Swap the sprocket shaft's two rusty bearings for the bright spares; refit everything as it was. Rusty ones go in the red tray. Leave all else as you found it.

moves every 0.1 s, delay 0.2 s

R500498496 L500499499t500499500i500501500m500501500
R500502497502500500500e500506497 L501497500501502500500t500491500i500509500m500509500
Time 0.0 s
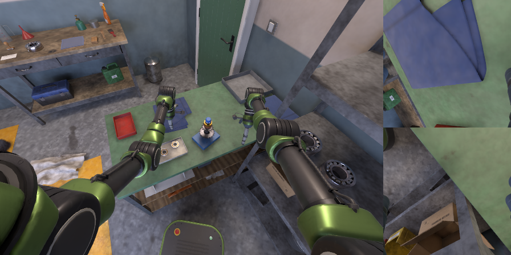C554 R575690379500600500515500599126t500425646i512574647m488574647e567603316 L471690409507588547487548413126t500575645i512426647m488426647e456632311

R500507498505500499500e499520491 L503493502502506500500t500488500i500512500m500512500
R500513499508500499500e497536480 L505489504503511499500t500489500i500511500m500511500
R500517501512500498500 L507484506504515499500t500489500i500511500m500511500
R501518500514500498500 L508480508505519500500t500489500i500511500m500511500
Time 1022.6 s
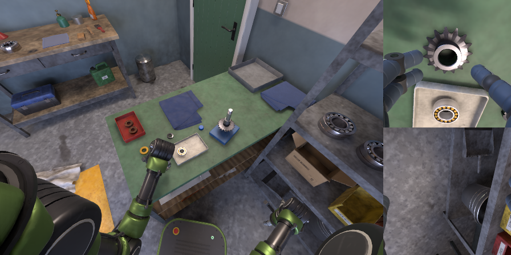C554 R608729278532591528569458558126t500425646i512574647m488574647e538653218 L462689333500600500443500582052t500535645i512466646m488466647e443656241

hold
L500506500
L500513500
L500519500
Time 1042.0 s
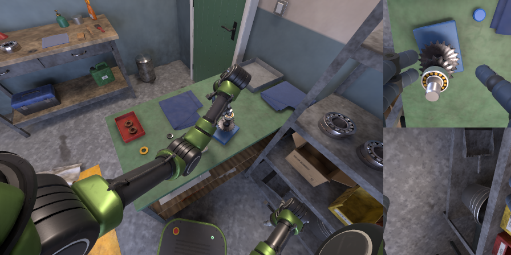C554 R607729278532591528569458558126t500425646i512574647m488574647e537653218 L528646382502600499450502587062t500541646i512461646m488461646e488626305

L433521479500497501500
L433521480500497501500
L433521480500497501500
L432521480500497501500
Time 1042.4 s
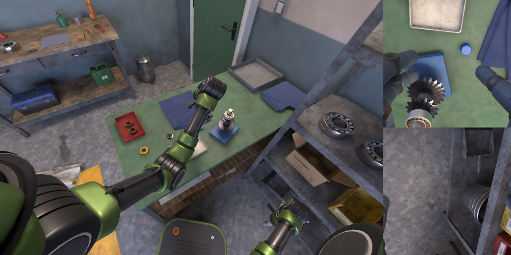C554 R607729278532591528569458558126t500425646i512574647m488574647e537653218 L506653376502600499448501585062t500541646i512461646m488461646e475639297

L433521480500497501500
L433521480500497501500
L433521480500497501500
L433521480500497501500
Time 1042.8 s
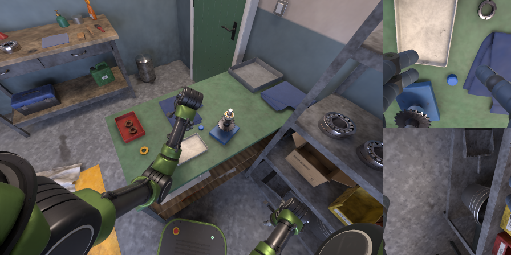C554 R608729278532591528569458558126t500425646i512574647m488574647e538653218 L482661369501600500444501583062t500541646i512461646m488461646e463647287

L433522479500497500500
L433521480500497501500
L434521480500497501500
L434522480500496501500
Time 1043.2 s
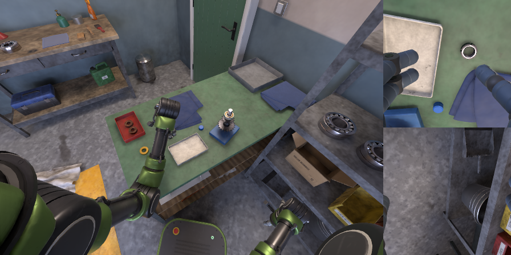C554 R608729278532591528569458558126t500425646i512574647m488574647e538653218 L463667364501600500442501581062t500541646i512461646m488461646e453652276

L435525480
L438529481501497501500
L448537484
L460544487501498501500
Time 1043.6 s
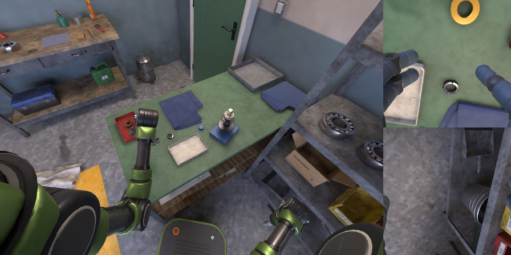C554 R608729278532591528569458558126t500425646i512574647m488574647e538653218 L441675358501600500439501579062t500541646i512461646m488461646e447655265

L476543492
L488535495
L496522498
hold
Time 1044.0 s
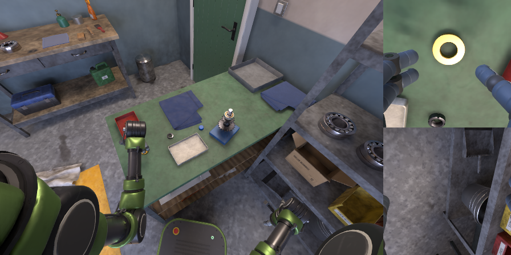C554 R608729278532591528569458558126t500425646i512574647m488574647e538653218 L431690355500600500438500578062t500541646i512461646m488461646e446656258

hold
hold
hold
hold
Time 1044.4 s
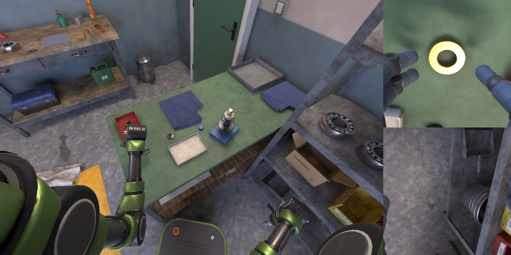C554 R608729278532591528569458558126t500425646i512574647m488574647e538653218 L431691355500600500438500578062t500541646i512461646m488461646e446656257

hold
hold
L501500499
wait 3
L500506499
L500513499
L500518499
L500519499
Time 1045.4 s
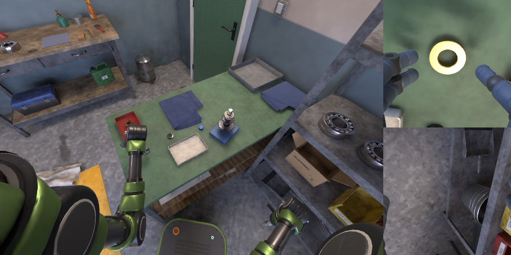C554 R608729278532591528569458558126t500425646i512574647m488574647e538653218 L431693355500600500438500578062t500541646i512461646m488461646e446656257

L500516499
L501513499
L500508499
hold
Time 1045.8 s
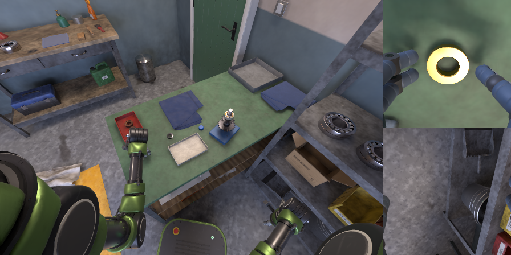C554 R608729278532591528569458558126t500425646i512574647m488574647e538653218 L431699355500600500438500578062t500541646i512461646m488461646e446656255

hold
L500500499
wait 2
L500500499500500500500t500492500i500508501m500508501
Lt500488500i500512501m500512501
Lt500488500m500512500
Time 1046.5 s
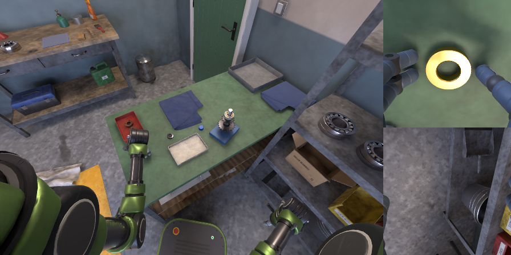C554 R608729278532591528569458558126t500425646i512574647m488574647e538653218 L431700355500600500438500578062t500540646i512461646m488461646e446656255

Lt500497499i500502499m500503499
Lt500492497i500506498m500505498
Lt500484494i500512496m500511497
L500494499t500483494i500514496m500513497
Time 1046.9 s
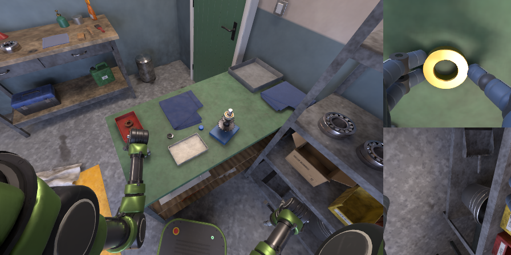C554 R608729278532591528569458558126t500425646i512574647m488574647e538653218 L431700355500600500438500578044t500531645i512469646m488468647e446656256

L500484499t500481494i500518496m500517496
L503468500t500482495m500518496
L508452502
L518443505m500517496
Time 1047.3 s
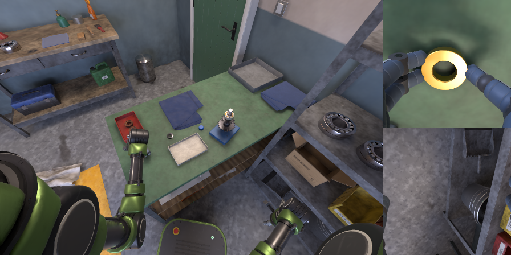C554 R608729278532591528569458558126t500425646i512574647m488574647e538653218 L431696354500600500438500578040t500528644i512471646m488469646e447656256

L531441508
L543448511
L554457514
L561466516
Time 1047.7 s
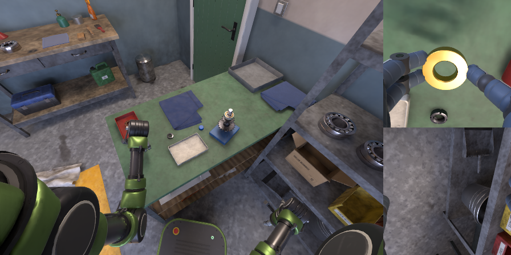C554 R608729278532591528569458558126t500425646i512574647m488574647e538653218 L440678357500600501438499578040t500528644i512471646m488470646e447655263

L565472517
L566476517
L567477517
L567477517
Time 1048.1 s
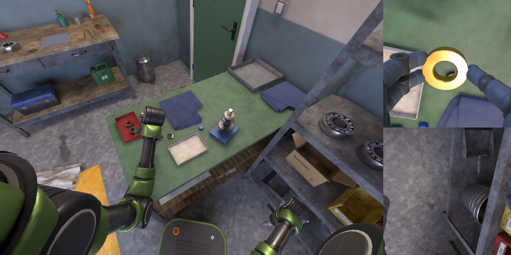C554 R608729278532591528569458558126t500425646i512574647m488574647e538653218 L457669362500600500438499578040t500528644i512471646m488470646e453653275

L567477518
L567477518
L566477517
L566477517
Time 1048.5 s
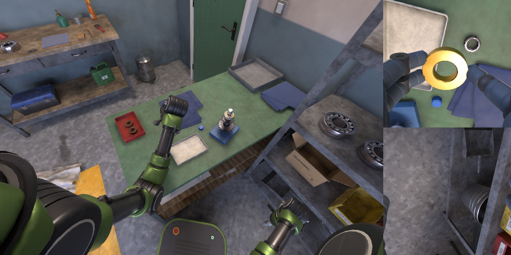C554 R608729278532591528569458558126t500425646i512574647m488574647e538653218 L482661369499600500438500578040t500528644i512471646m488470646e463648286

L566477517
L567477517
L567477517500501499500
L566476518
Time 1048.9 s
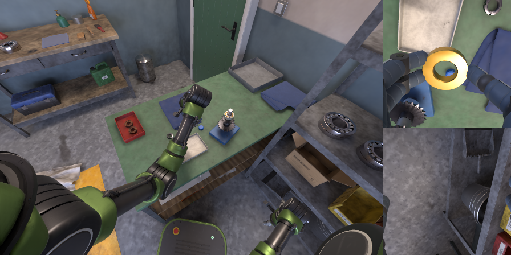C554 R607729278532591528569458558126t500425646i512574647m488574647e537653218 L501655374499600500438500578040t500528644i512471646m488470646e475639296

L566476518
L566476517
L566477517
L565480517
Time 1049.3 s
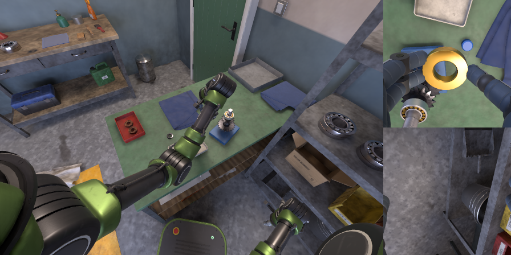C554 R607729278532591528569458558126t500425646i512574647m488574647e537653218 L526647381500600499438500579040t500528644i512471646m488470646e489626304

L563486517
L551497513
L532509508
L514515503
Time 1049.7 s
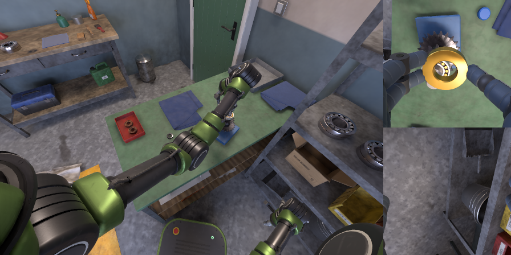C554 R607729278532591528569458558126t500425646i512574647m488574647e537653218 L547642387500600499438500579040t500528644i512471646m488470646e501608311

hold
hold
hold
hold
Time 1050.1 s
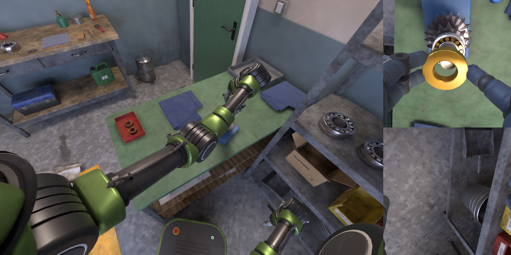C554 R607729278532591528569458558126t500425646i512574647m488574647e537653217 L550646388500600500438500579040t500528644i512471646m488470646e503605311

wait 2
L498499499
L497499499
hold
L497498499
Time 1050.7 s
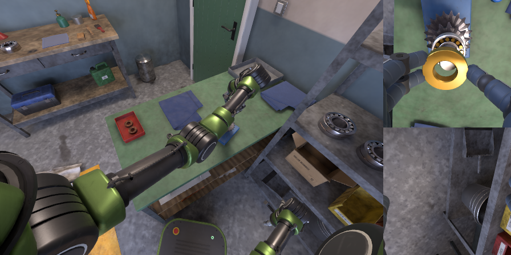C554 R607729278532591528569458558126t500425646i512574647m488574647e537653217 L550647388500600500438500579040t500528644i512471646m488470646e503605311

hold
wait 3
L498501500499500499500
L497503500
L497505501498500498500
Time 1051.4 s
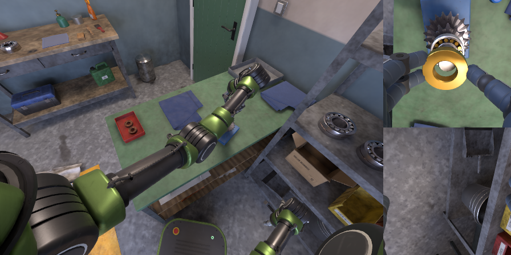C554 R607729278532591528569458558126t500425646i512574647m488574647e537653217 L550646388500600500438500579040t500528644i512471646m488470646e503605311

L498506500
L498506500
L499506499
L498504499
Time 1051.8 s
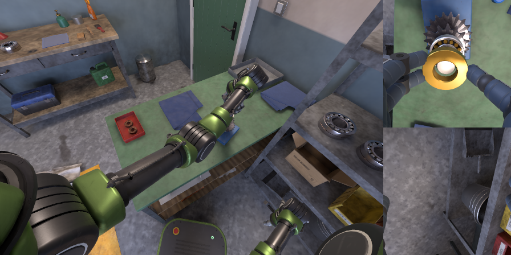C554 R607729278532591528569458558126t500425646i512574647m488574647e537653217 L550649388502600498438503579040t500528644i512471646m488470646e502605312

L499502499
hold
hold
hold
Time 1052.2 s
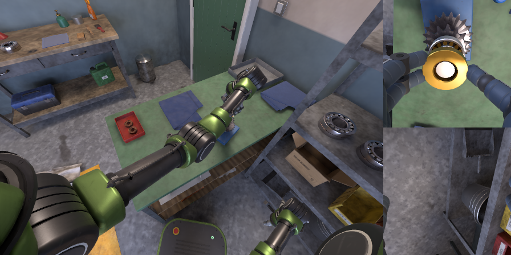C554 R607729278532591528569458558126t500425646i512574647m488574647e537653217 L550650388502600498438503579040t500528644i512471646m488470646e502606312

L498505499
L498511499
L498515499
L499514499
L499512499
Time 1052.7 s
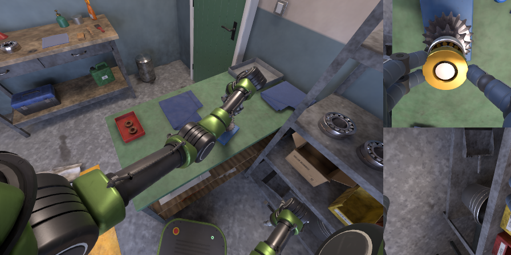C554 R607729278532591528569458558126t500425646i512574647m488574647e537653218 L550653388502600498438503579040t500528644i512471646m488470646e502606311

L499509498
L498505498
hold
hold
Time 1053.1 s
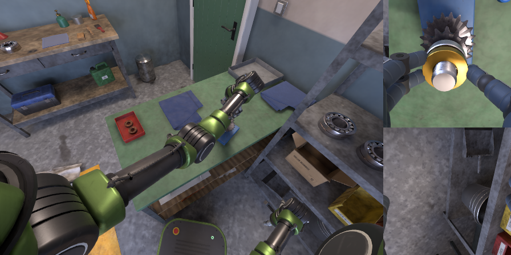C554 R607729278532591528569458558126t500425646i512574647m488574647e537653217 L550657388502600498438503579040t500528644i512471646m488470646e502607311

hold
Lt500491498i500509498m500508498
L499499499t500501500i500501500m500501500
Lt500501500i500499500m500499500
Lt500502500i500497500m500497500
Lt500503500i500496500m500496500
Lt500506500i500493500m500494500
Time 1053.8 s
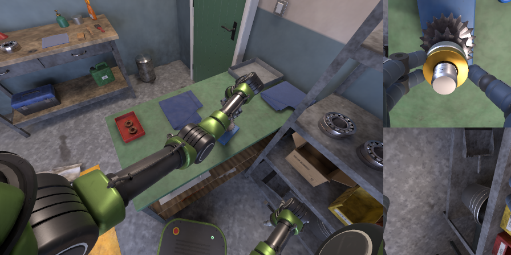C554 R607729278532591528569458558126t500425646i512574647m488574647e537653218 L550657388502600498438503579045t500531644i512469646m488468646e502607311

Lt500506501m500496500
Lt500505501
hold
hold
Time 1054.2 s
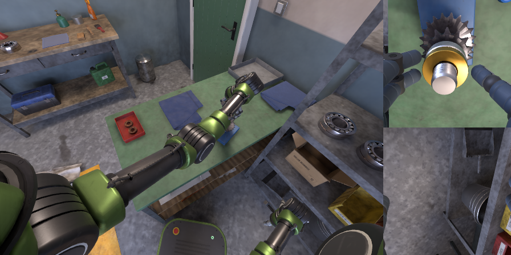C554 R607729278532591528569458558126t500425646i512574647m488574647e537653218 L550657388502600498438503579058t500538645i512463646m488463646e502607311

L498498499
hold
L498493499
L499484499
L499472499
L498463499
